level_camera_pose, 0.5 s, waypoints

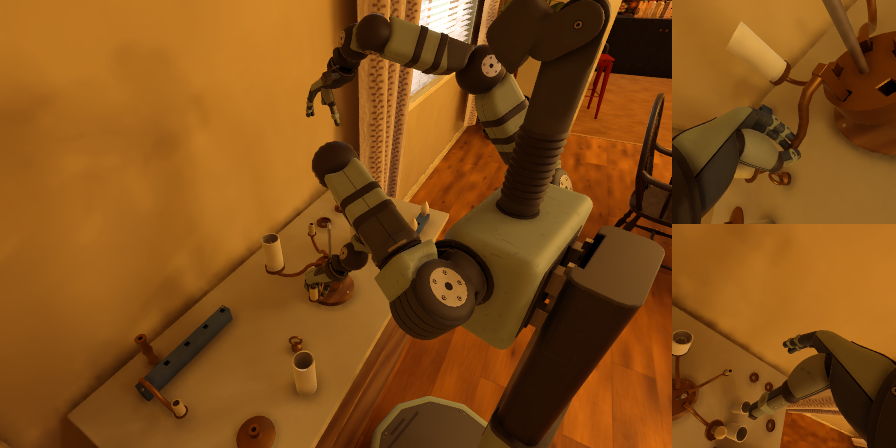R -38 311 862, 0 100 0, -70 0 72, 81, tips 13 -11 103, 20 89 104, 5 90 105, -9 34 55. L -64 745 678, -4 100 1, 96 4 -29, 7, tips 12 -28 104, 20 -49 105, 5 -48 105, -8 -36 47. Base. Camera 1642, -1 60 80, 100 2 0
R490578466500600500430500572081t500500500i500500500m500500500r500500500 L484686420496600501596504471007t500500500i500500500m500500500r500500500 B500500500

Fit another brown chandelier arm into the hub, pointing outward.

R491578466r500500501 L484687420496600501596504471000t500487496i499504498m500508495
